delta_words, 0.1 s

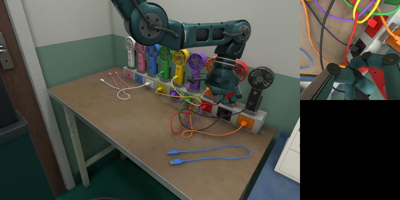R 252 343 564, 25 94 25, 63 -35 69, 16, tips 0 30 105, 8 5 134, -8 5 134. Base. Camera 439, 1 50 86, 100 -1 0

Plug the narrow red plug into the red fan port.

R right 3 away 2 tipaway 0 close 15t500500500i491495493m509496493 B500500500
